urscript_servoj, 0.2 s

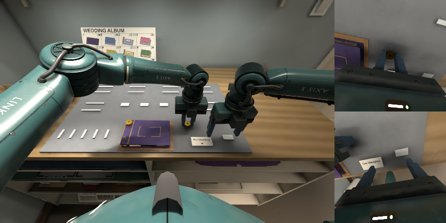R joints 101 52 -103 120 -87 83 65, 387 -193 67, 0 0 -100, 4 -100 0, 87. L joints 98 -4 -109 71 -76 75 71, 465 -83 28, 0 0 -100, -2 -100 0, 24. Torso joints 341. Base. Head 0 44. Camera 112 0 433, 72 0 -69, 0 -100 0
servoj([1.7562, 0.9063, -1.7917, 2.1010, -1.5139, 1.4465, 1.1408]) # right
rq_move(54) # right
servoj([1.7046, -0.0755, -1.8971, 1.2344, -1.3283, 1.3041, 1.2389]) # left
rq_move(200) # left
set_torso([0.341])
set_base([0.000, 0.000, 0.0000])
set_head([0.0010, 0.7662])

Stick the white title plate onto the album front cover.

servoj([1.7540, 0.8893, -1.7890, 2.0984, -1.5134, 1.4457, 1.1551]) # right
servoj([1.7490, -0.0457, -1.8747, 1.2747, -1.3043, 1.3322, 1.2882]) # left
rq_move(213) # left
set_base([0.000, 0.000, 0.0001])
set_head([-0.0017, 0.7668])
